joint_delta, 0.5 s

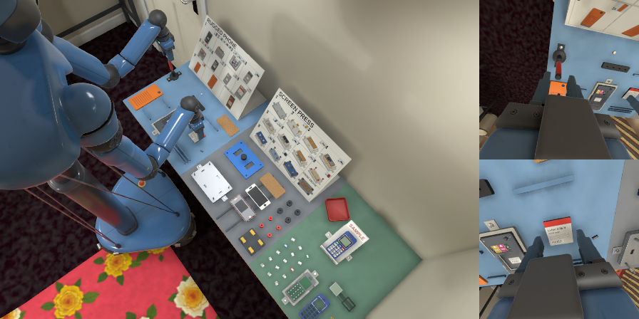R joints -24 2 94 -1 -96 24, 447 -66 44, 0 0 -100, -1 -100 0, 67. L joints 10 18 96 0 -112 -10, 553 296 159, 0 0 -100, 0 -100 0, 34. Torso joints 792. Base. Camera 151 -775 1407, 25 31 -92, 79 -62 0

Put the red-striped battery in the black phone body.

R500504451501545495500 B500500500
